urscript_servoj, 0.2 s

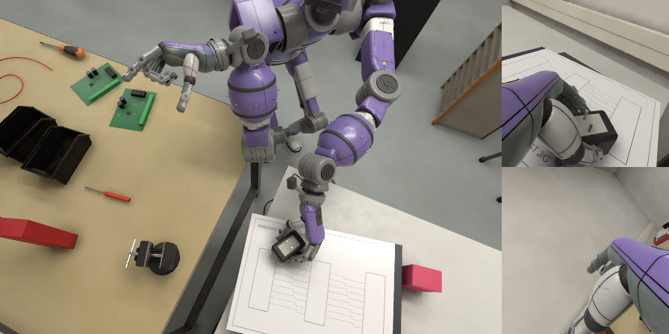R joints 101 16 14 143 -59 -92 43, 347 -479 394, 68 -72 -12, -65 -67 36, 64, tips 15 -7 124, 16 100 125, 6 44 75, -10 40 66. L joints 122 -20 -86 47 41 -49 111, 665 -311 56, 17 -69 -71, -97 -23 0, 46, tips 15 -15 124, 20 -76 125, 4 -76 125, -13 -75 122. Torso joints 223. Camera 726 -427 824, -37 13 -92, 35 94 -1
servoj([1.7594, 0.2711, 0.2427, 2.4989, -1.0238, -1.6108, 0.7542]) # right
rq_move(85) # right
set_thumb([0.015, -0.007, 0.124]) # right
set_index([0.016, 0.100, 0.125]) # right
set_middle([0.006, 0.044, 0.075]) # right
set_ring([-0.010, 0.040, 0.066]) # right
servoj([2.1371, -0.3407, -1.4945, 0.8196, 0.7134, -0.8567, 1.9377]) # left
rq_move(132) # left
set_thumb([0.015, -0.015, 0.124]) # left
set_index([0.020, -0.076, 0.125]) # left
set_middle([0.004, -0.076, 0.125]) # left
set_ring([-0.013, -0.075, 0.122]) # left
set_torso([0.223])

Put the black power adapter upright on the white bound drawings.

servoj([1.7460, 0.3101, 0.4175, 2.4785, -0.7921, -1.6110, 0.6616]) # right
rq_move(124) # right
set_thumb([0.015, 0.004, 0.124]) # right
set_index([0.015, 0.088, 0.121]) # right
set_ring([-0.010, 0.040, 0.067]) # right
servoj([2.1375, -0.3410, -1.4939, 0.8191, 0.7146, -0.8572, 1.9367]) # left
rq_move(127) # left
set_thumb([0.015, -0.014, 0.124]) # left
set_index([0.021, -0.078, 0.125]) # left
set_middle([0.004, -0.078, 0.125]) # left
set_ring([-0.013, -0.078, 0.122]) # left
